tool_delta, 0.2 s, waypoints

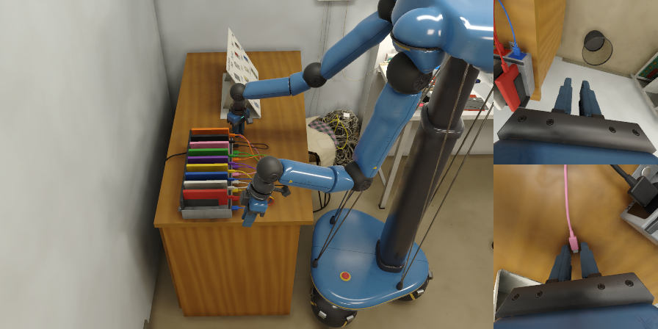R -55 1152 1450, -4 100 5, -73 1 -69, 21. L -13 1006 825, -29 96 -3, 9 0 -100, 18. Base. Camera 1915, -1 68 73, 100 1 0

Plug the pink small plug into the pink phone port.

R500500500500500499479 L500500500 B500500500
